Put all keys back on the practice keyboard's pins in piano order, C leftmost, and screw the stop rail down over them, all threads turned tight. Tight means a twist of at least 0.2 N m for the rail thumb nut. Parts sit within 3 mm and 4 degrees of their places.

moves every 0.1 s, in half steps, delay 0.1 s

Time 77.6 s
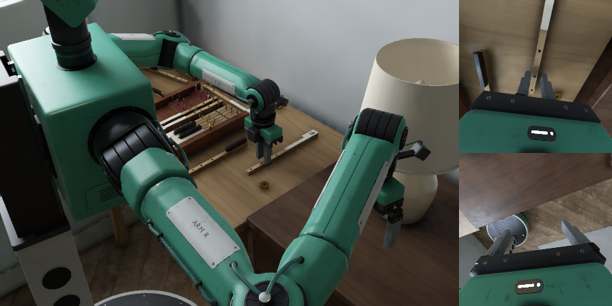C538 R554701439499600500548500412110e504664363 L511763571499600501562501422023e443703632

L497516500
L497508500
L497502500
hold
hold
L497498500500500500478
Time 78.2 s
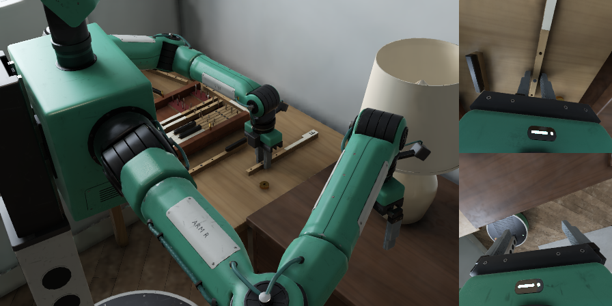C538 R554701439499600500548500412110e504664363 L511766571499600501562501422023e442704632

hold
hold
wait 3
L499490502
L499476502
L495448506500494500500
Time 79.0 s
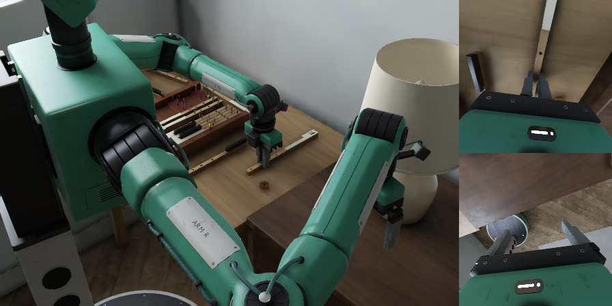C538 R554701439499600500548500412110e504664363 L511765571499600501562502422012e442703632

L489426514500484500500
L475424534498462499500
L460436555500438500500
L449460572500416500500
L443484580500406500500
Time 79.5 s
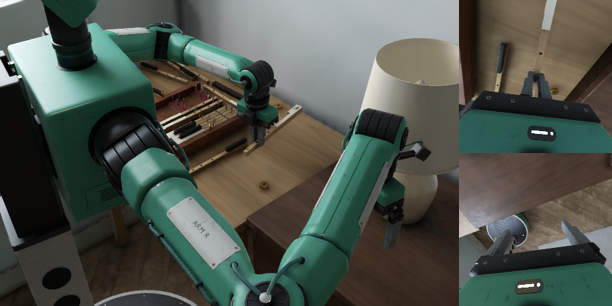C538 R554701439499600500548500412110e504664363 L506749578499600500582501442012e436697638

L440496583500402500500
L442498584500402500500
L442500584500400500500
L442500584500400500500
L442500584500402500500
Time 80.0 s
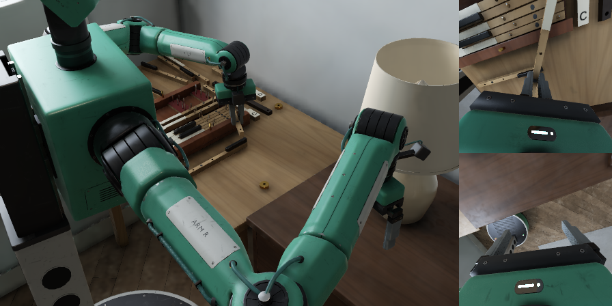C538 R554701439499600500548500412110e504664363 L490747603500600500592500538012e407696650

L441500586500400500500
L443498583500402500500
L442498584502402501500
L442500584502402501500
L440500583502402501500
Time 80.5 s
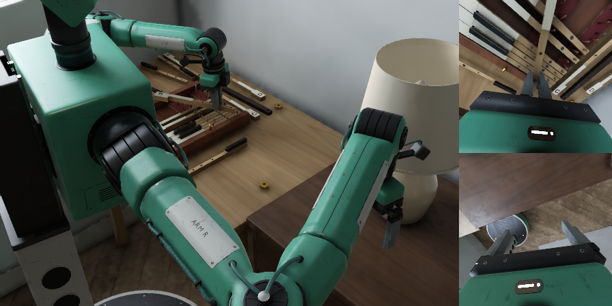C538 R554701439499600500548500412110e504664363 L475747626500600500524500597012e384691653

L440498583502402501500
L446498579502406501500
L454502566500422500500
L466506547500444500500
L480514525502470501500
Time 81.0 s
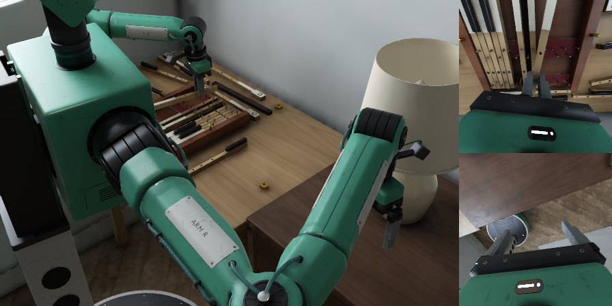C538 R554701439499600500548500412110e504664363 L461748646500600501445499583012e368684652

L492518509502488501500
L497512500
hold
L498498499498500499500
L498498499
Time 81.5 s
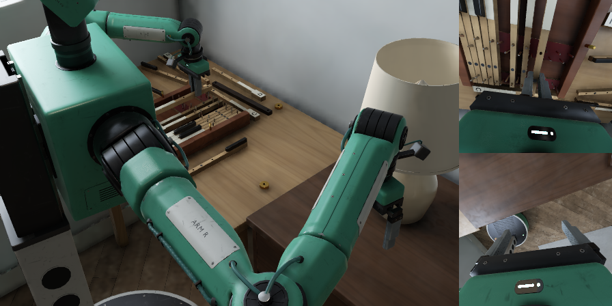C538 R554701439499600500548500412110e504664363 L460751648499600502437498578012e368685652

hold
hold
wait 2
L500498497
hold
hold
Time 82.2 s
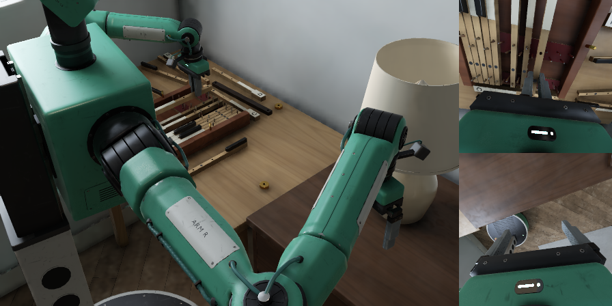C538 R554701439499600500548500412110e504664363 L460751648499600501437499578012e368685652

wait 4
L498500499
L499502502
L499506502
L499508502
L498508499
L498508499
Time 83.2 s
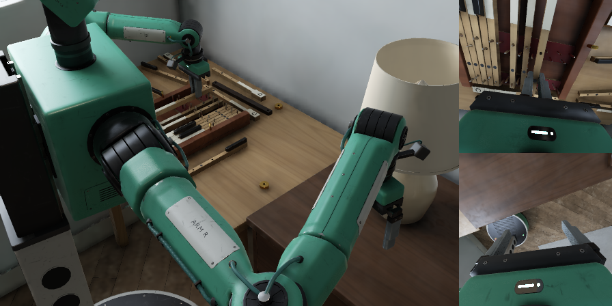C538 R554701439499600500548500412110e504664363 L460752649499600501437499578012e368685652

L498508499
L497510500
L497510500
L498508499
L498508499
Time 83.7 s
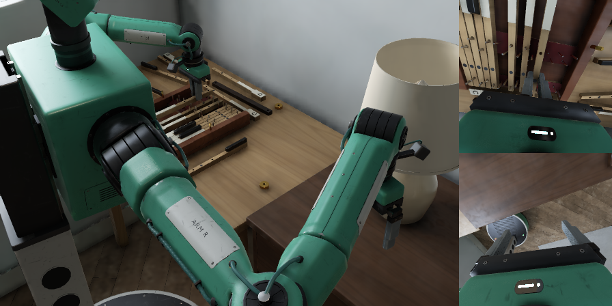C538 R554701439499600499548500412110e504664363 L460755649499600501437499578012e368686652

L498508499
L498508499
L498508499
L497508500
L497508500
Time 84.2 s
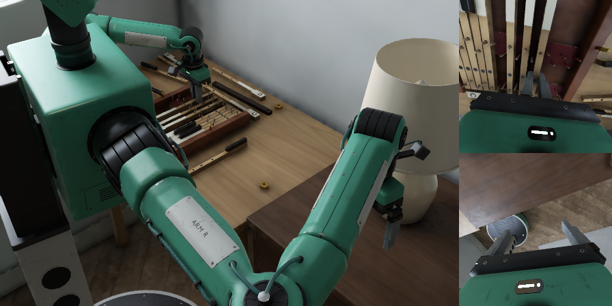C538 R554701439499600500548500412110e504664363 L460758648499600501437499578012e369687652

L498506499
hold
hold
hold
L498498499500500500510
L498498499500500500507
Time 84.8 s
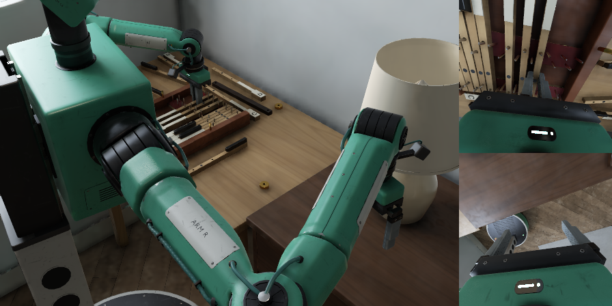C538 R554701439499600500548500412110e504664363 L460760648499600501437499578012e369688652

hold
hold
hold
hold
L499488502
L497476500
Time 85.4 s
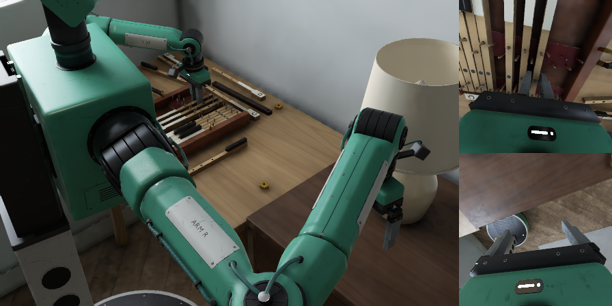C538 R554701439499600499548500412110e504664363 L460759649499600501437499578019e369687652

L492458504500504500500
L480446509500510500500
L452458528500526500500
L423480543500542500500
L400492556500554500500
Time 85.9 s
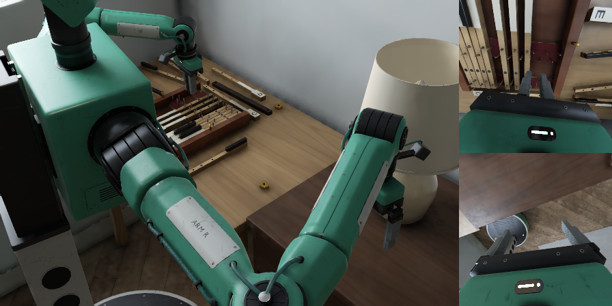C538 R554701439499600500548500412110e504664363 L450749654499600501453499588019e359678651

L388498561500560500500
L386500564498564499500
L384498566500566500500
L384498566500566500500
L384498566500564500500e457442470
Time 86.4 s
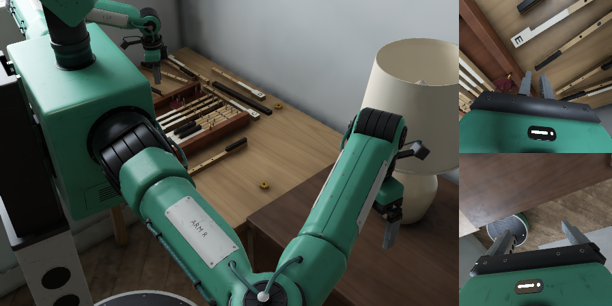C538 R554701439499600500548500412110e504664363 L423749670500600501504499600019e343661645

L386500564500564500500e460454470
L386500564500566500500e472456474
L386500564502566501500e475466477
Re502508501 L391500561502562501500e481478482
L411508549500550500500
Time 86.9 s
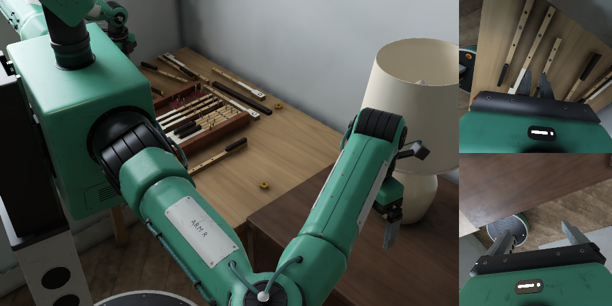C538 R554700439499600499548500412110e504664363 L393749688500600500560500580019e332647638

L437520533499536502500
L466524519502520501500
L488524506502508501500
L498514499
L500504497
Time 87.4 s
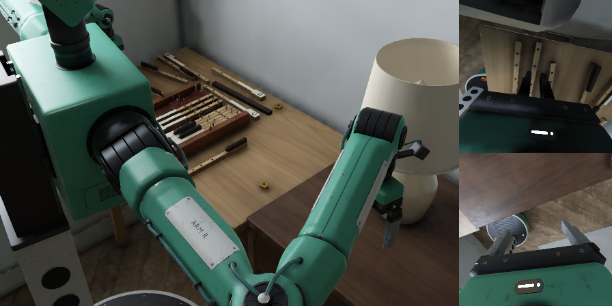C538 R554701439499600500548500412110e504665363 L381754695499600500577501564019e332647637

hold
hold
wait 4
L498508499500500500504
L497518497
L497528497
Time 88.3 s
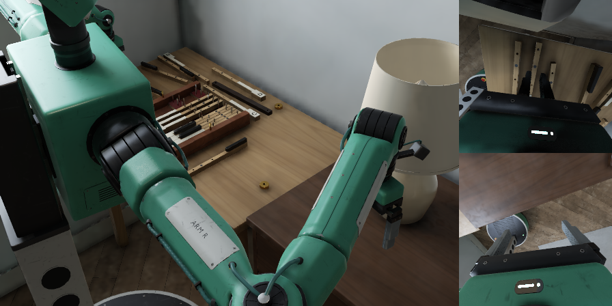C538 R554701439499600500548500412110e504665363 L381756695499600500577501564023e333648638

L496534499
L497532497
L498524499
L498514499
L498508499
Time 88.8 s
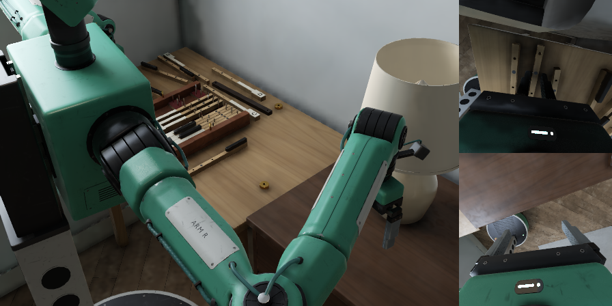C538 R554701439499600499548500412110e504665363 L380764695499600500577501564023e335651640

hold
hold
hold
L500498497501500498478
hold
L498498499
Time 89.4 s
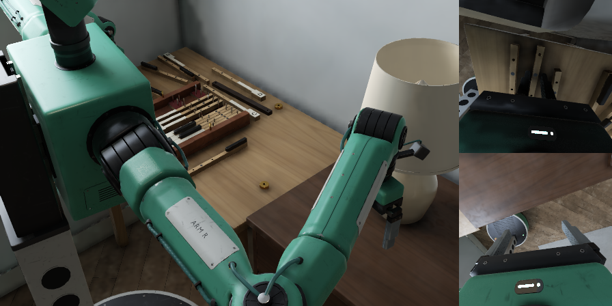C538 R554701439499600499548500412110e504665363 L381765695499600500577500564014e335651640

hold
hold
hold
L498488499
L498474499
L500442497
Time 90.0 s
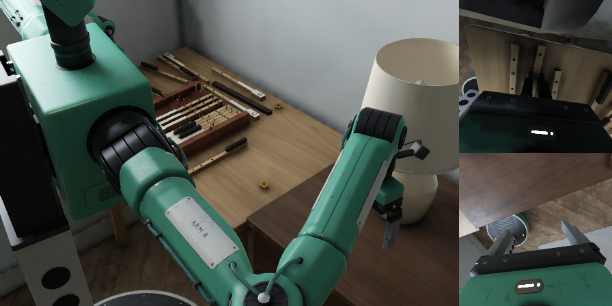C538 R554701439499600499548500412110e504665363 L380763695499600501577500564012e334650639

L503416497
L516412490500508500500
L536428478498522499500
L568456460498542499500
L598480443500558500500
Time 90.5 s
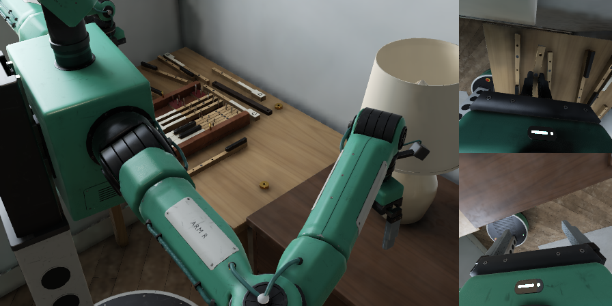C538 R554701439499600499548500412110e504665363 L386745692500600500584500555012e330643635

L616494434499566502500e521540525
L621498431498570499500e527554530
L622498429498572499500
L619498430500572500500
L621496431500572500500
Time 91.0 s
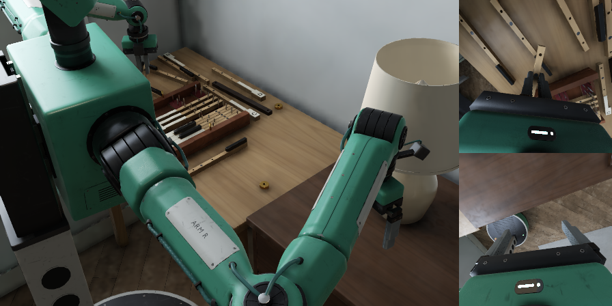C538 R554701439499600499548500412110e504665363 L418744674499600500600501494012e336653641

L621498431498572499500
L622498429498572499500
L616500434500568500500
L597508445500556500500
L570522459500542500500
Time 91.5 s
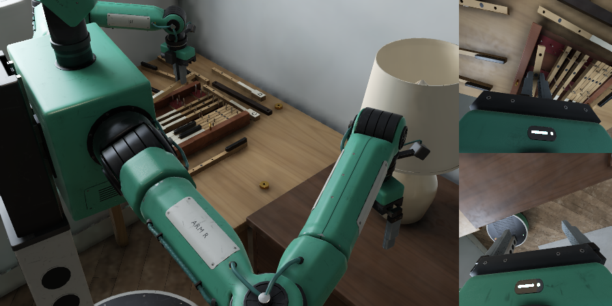C538 R554701439499600499548500412110e504665363 L452745654498600500572501430012e361678652

L537528476501524498500
L513526490
L500516497
L498504499
hold
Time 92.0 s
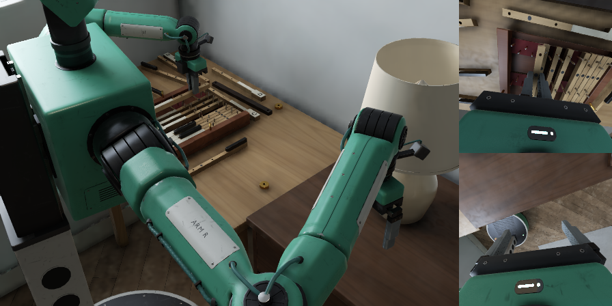C538 R554700439499600499548500412110e504665363 L457750651499600501564501423012e366683652

hold
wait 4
L497500500499502502500
L496504499
L496508499
L497508500
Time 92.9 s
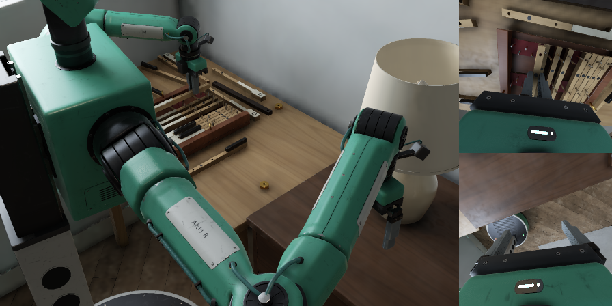C538 R554701439499600499548500412110e504665363 L457751651498600500563501423012e366683652

L498508499
L498510499
L498510499
L497510500
L497508500
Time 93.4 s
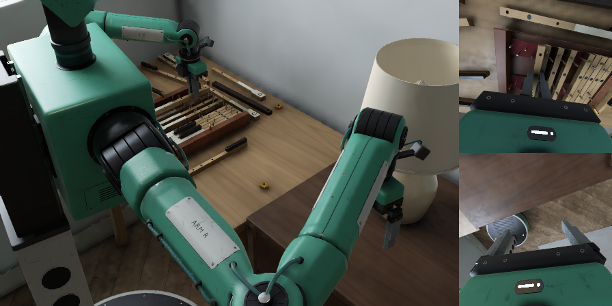C538 R554701439499600500548500412110e504665363 L457754651498600500563501423012e367684652

L498508499
L498510499
L498510499
L498506499
hold
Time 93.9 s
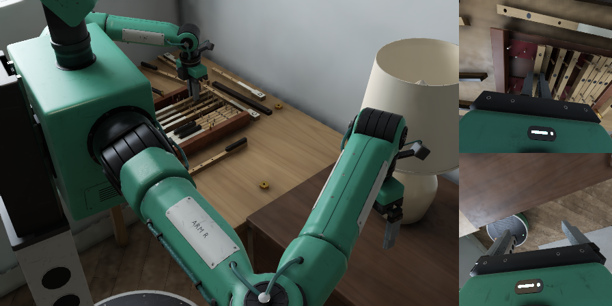C538 R554701439499600499548500412110e504665363 L457757651498600500563501423012e367685652

hold
hold
L498498499500500500511
hold
hold
hold
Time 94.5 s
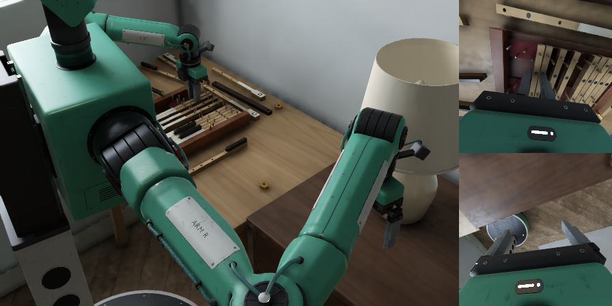C538 R554701439499600500548500412110e504665363 L457757651498600500563501423023e367685652

hold
hold
L497488500
L497476500
L501462506500494500500
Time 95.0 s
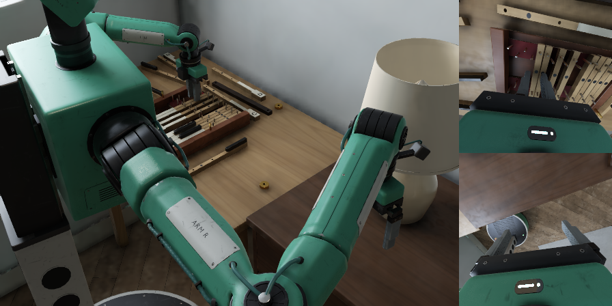C538 R554701439499600499548500412110e504665363 L457755651498600500563501423023e366684652

L506458515500484500500
L517470542500462500500
L530488571501440498500
L541498593501420498500
L546498605501408498500e562520506
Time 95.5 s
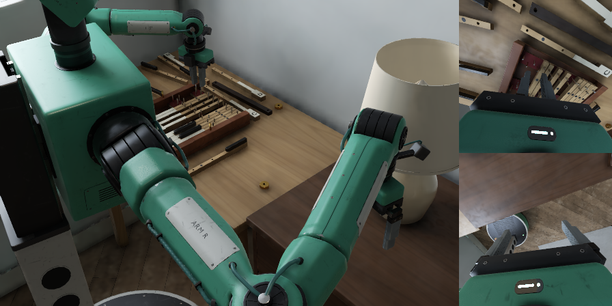C538 R554701439499600500548500412110e504665363 L464749665499600500590501457023e373686653

L548498609500404500500
L547498608501404498500
L547498608503406500500
L544500601503412500500
L535512580503428500500
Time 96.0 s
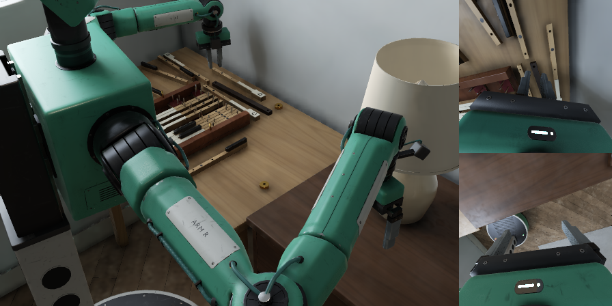C538 R554701439499600499548500412110e504664363 L477749694499600499591501541023e394691653

L523524557503448500500
L512528533503472500500
L506524512503490500500
L499514502503498500500
hold
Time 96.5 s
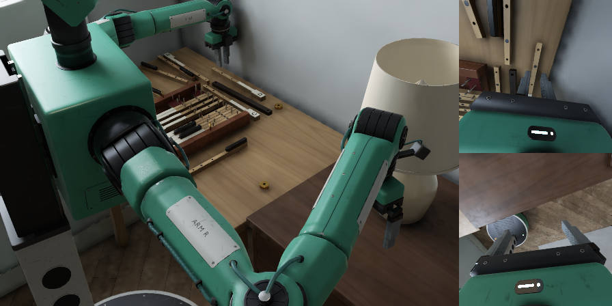C538 R554701439499600499548500412110e504664363 L481755702499600500578501563023e403693651

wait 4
L498498499
hold
hold
L498508499
L497520497
L498530496
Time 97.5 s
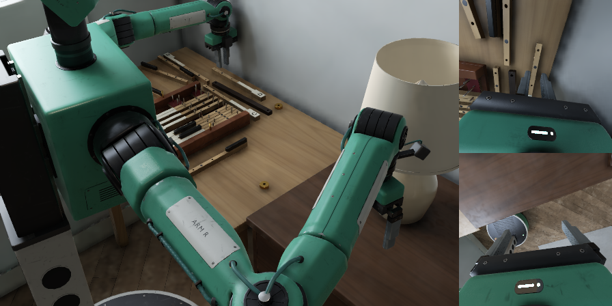C538 R554701439499600500548500412110e504664363 L481756702499600500578500563023e403694651

L497536497
L497534497
L497526497500498500500
L498516499
L498508499
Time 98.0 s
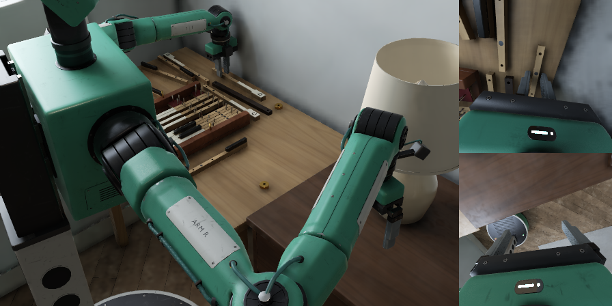C538 R554701439499600500548500412110e504664363 L480765702499600500577501564023e404697650

L498502499
hold
hold
L498498499500500500478
hold
hold
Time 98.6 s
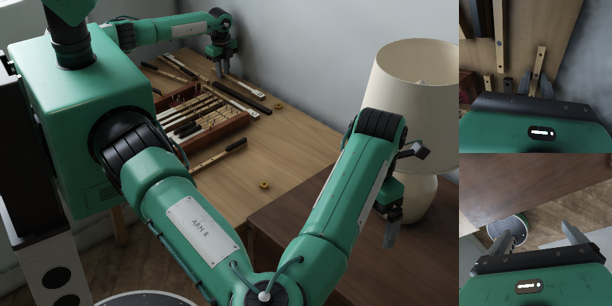C538 R554701439499600499548500412110e504664363 L480766702499600500577501564019e404697650

hold
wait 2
L498490499
L498476499
L495448496500506500500
L490424487500514500500
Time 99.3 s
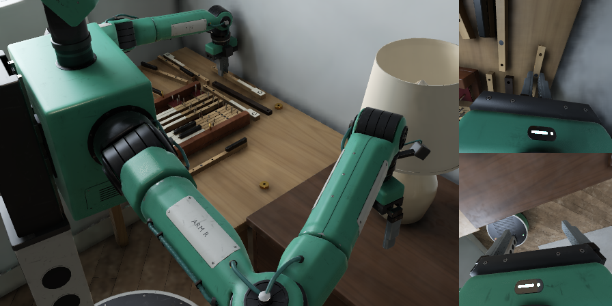C538 R554701439499600499548500412110e504664363 L480761701499600501578501562012e403695651

L476416463500534500500
L462422438498558499500
L450446418498580499500
L443474405497592500500
L440492400496598502500
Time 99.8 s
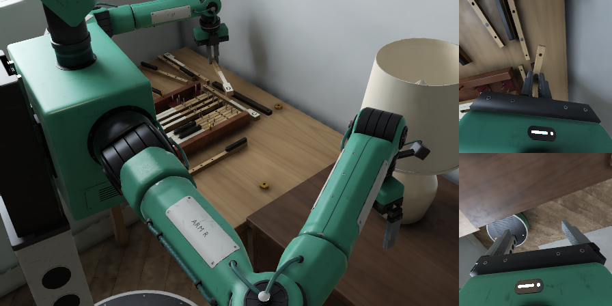C538 R554701439499600499548500412110e504664363 L472745687500600502598500518012e387688654

L442498401496596502500
L442500401497596500500
L443502405499592502500
L452512422499574502500
L466524444497554500500
